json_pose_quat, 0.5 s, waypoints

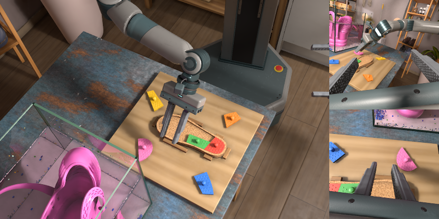R 768 -108 89, 59 -17 -79, -27 -96 0, 36. L 531 269 260, 20 -98 -7, -90 -21 38, 128. Camera 1275 127 1124, -49 -23 -84, -32 95 -7
{"right": {"position": [0.768, -0.108, 0.089], "rotation": [0.043, 0.937, -0.131, 0.320], "gripper": 0.036}, "left": {"position": [0.531, 0.269, 0.260], "rotation": [0.524, 0.645, -0.344, 0.436], "gripper": 0.128}}

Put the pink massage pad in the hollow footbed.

{"right": {"position": [0.787, -0.181, 0.069], "rotation": [0.100, 0.898, -0.293, 0.312]}}
